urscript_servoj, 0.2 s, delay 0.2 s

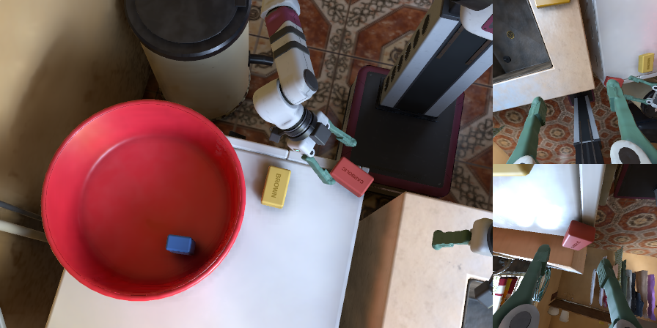R joints -6 62 120 101 -66 125, 365 -277 77, 22 73 -65, -96 29 0, 80. L joints 107 -2 10 -157 109 -152, 523 -64 308, 0 0 -100, 0 -100 0, 100. Torso joints 777. Camera 675 -393 1147, -23 -6 -97, -24 97 -1
servoj([-0.1128, 1.0812, 2.0922, 1.7701, -1.1507, 2.1863]) # right
rq_move(51) # right
servoj([1.8725, -0.0302, 0.1788, -2.7368, 1.9091, -2.6597]) # left
rq_move(0) # left
set_torso([0.777])

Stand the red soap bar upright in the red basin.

servoj([-0.0791, 0.8533, 2.0584, 1.5785, -1.2787, 2.1928]) # right
servoj([1.8771, -0.0298, 0.1689, -2.7360, 1.9042, -2.6624]) # left
